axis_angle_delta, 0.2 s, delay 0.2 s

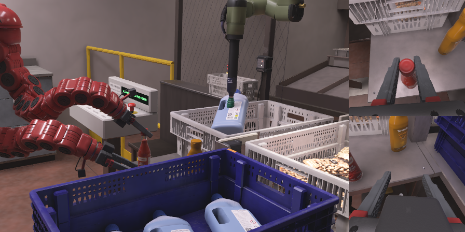R 724 -41 97, 79 37 -50, 43 -90 0, 62. L 715 132 171, 56 49 -67, 65 -76 0, 27. Camera 1065 -1096 570, -19 95 -25, 98 20 2

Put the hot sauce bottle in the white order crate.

right position: 0.0 0.0 0.0
left position: 2.7 1.6 6.7; rotation: -0.76 0.62 -0.18 0.1; gripper: 0.0
